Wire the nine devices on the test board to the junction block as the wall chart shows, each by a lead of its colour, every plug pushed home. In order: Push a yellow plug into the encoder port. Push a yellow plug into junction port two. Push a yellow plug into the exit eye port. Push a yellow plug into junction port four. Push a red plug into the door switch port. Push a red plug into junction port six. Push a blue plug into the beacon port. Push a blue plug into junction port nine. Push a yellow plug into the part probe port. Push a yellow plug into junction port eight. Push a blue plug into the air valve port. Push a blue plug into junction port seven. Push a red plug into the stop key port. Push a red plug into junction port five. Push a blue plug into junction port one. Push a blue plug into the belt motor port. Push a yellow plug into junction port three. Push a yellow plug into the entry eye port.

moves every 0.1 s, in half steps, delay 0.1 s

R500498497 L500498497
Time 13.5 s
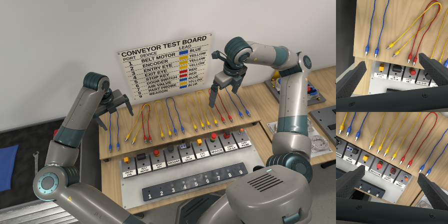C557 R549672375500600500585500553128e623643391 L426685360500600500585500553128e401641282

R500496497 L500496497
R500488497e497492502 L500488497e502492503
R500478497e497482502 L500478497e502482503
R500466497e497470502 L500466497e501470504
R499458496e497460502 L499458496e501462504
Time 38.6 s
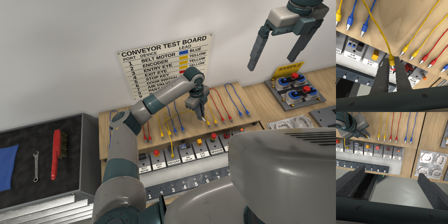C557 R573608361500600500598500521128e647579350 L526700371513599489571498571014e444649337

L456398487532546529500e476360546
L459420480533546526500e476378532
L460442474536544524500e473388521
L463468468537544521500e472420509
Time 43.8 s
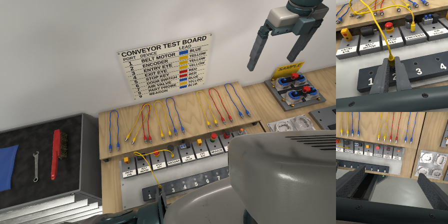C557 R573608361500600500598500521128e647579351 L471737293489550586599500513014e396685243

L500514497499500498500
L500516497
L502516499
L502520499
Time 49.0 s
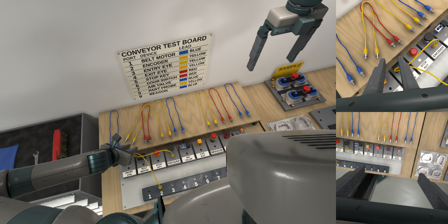C557 R572608361500600500598500521128e647580350 L439705334521585548592500461030e361608262

L439416482447474518500e513416540
L438408475445470516500e511442526
L445404467448468512500e507466517
L453406460448466509500e509468520
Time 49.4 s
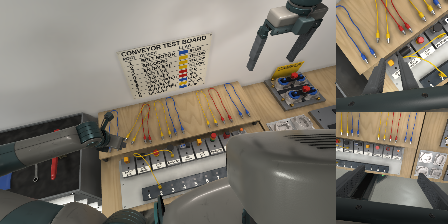C557 R573608361500600500598500521128e647580350 L428691332506597523597500474030e362593267

L459410458453466506500
L465418461457468505500
L474430467463474504500
L483444473472480502500
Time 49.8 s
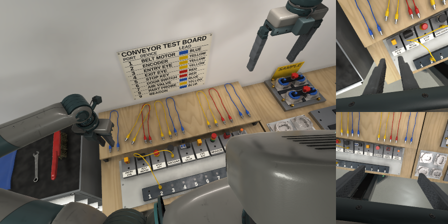C557 R572608361500600500598500521128e647580350 L421675326501600496600499494030e363588268

L489466481482486503500
hold
L498496494
hold
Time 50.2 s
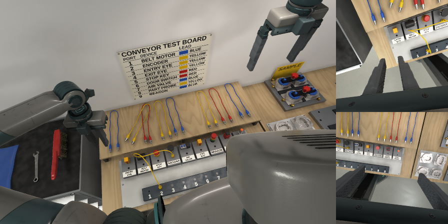C557 R572608361500600500598500521128e647580350 L418667323501599484600500504030e364585269

hold
hold
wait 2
R498500494498502501500
R495504489495504503500
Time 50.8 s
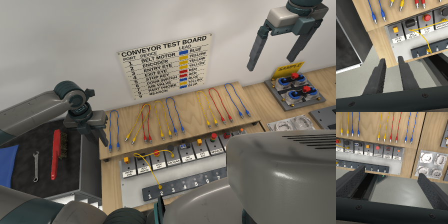C557 R572608361500600500598500521128e647580350 L418668323501599484600500504030e364585269

R490508482492506506500
R486510476486508508500
R480512468482512510500
R474514462476516512500
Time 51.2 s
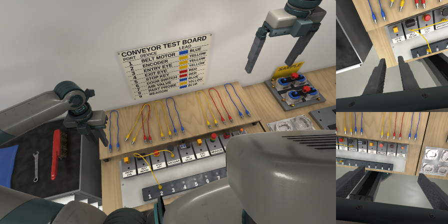C557 R570609358496600494598505517128e647581350 L418668323501599484600500504030e364585269

R469514456472518512500e506514501
R463512448466522514500
R459508441461526515500
R457504435457530515500
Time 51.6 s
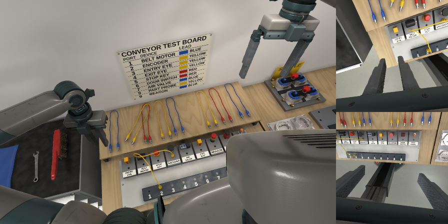C557 R564612350487597478599514504128e648583351 L418668323501599484600500504030e364585269

R452496431450534513500
R448486429443538513500
R445476429436542510500
R443464432430546508500
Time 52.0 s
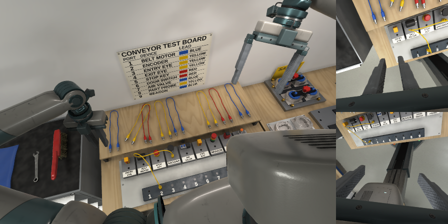C557 R554611337471582451595518474128e650589351 L418668323501599484600500504030e364585269

R439452438422548503500
R439438448414550499500e511530495
R438426460408552494500e514530492
R437416480400554489500
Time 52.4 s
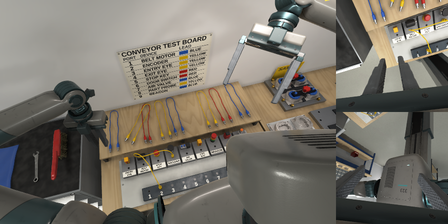C557 R543601328453552429582496442128e652594350 L418668323501599484600500504030e364585269

R438408502392554485500
R441406527384552481500
R444408556378548475500
R447418585371546473500
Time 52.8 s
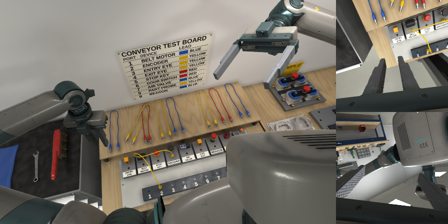C557 R534588330435514426561452437128e654598348 L418668323501599484600500504030e364585269

R453432614363542471500
R461454640357538470500
R469480661350534471500
R478514679345530470500
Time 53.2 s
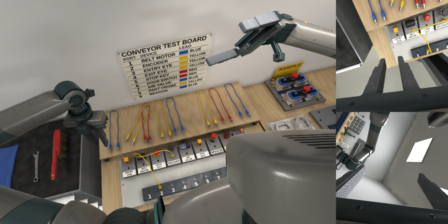C557 R525576354416471455535406495128e657607345 L418668323501599484600500504030e364585269

R488552689338526471500
R499592694335524476500
R509632687333522480500
R517672671331522481500
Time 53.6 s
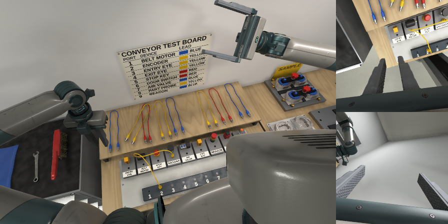C557 R523586383407462497526430567128e660612343 L418668323501599484600500504030e364585269

R518704648332522483500
R507718615343524481500
R489712578365522477500
R466692546389518470500
